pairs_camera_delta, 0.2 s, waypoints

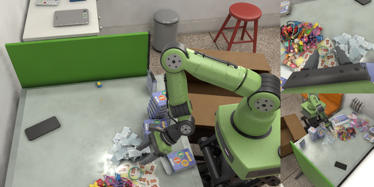R 7 244 1143, -72 58 38, -23 -72 66, 56. Camera 1836, 1 -69 -73

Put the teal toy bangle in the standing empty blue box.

position x=+3 y=+17 z=+0 rotation rx=-0.4 ry=+2.1 rz=+0.7
